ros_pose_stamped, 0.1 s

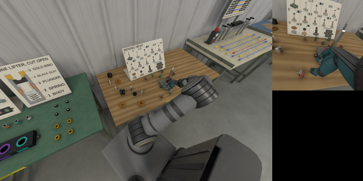R 164 -432 102, 26 42 -87, 67 -73 -15, 16, tips 13 19 105, 13 59 105, 6 36 62. Base. Camera -9 104 732, 42 -43 -80, -72 -70 0
pose: {position: {x: 0.1642, y: -0.4320, z: 0.1016}, orientation: {x: -0.908, y: -0.334, z: -0.198, w: 0.156}}
gripper: {position: 0.0163}
thumb: {thumb_x: 0.0126, thumb_y: 0.0190, thumb_z: 0.1045}
index: {index_x: 0.0129, index_y: 0.0595, index_z: 0.1050}
middle: {middle_x: 0.0056, middle_y: 0.0365, middle_z: 0.0621}
base: {forward: 0.0000, left: 0.0000, turn_left: 0.000}

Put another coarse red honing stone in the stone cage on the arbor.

pose: {position: {x: 0.1481, y: -0.4082, z: 0.0739}, orientation: {x: -0.905, y: -0.252, z: -0.328, w: 0.102}}
gripper: {position: 0.0168}
thumb: {thumb_x: 0.0128, thumb_y: 0.0186, thumb_z: 0.1045}
middle: {middle_x: 0.0056, middle_y: 0.0365, middle_z: 0.0617}
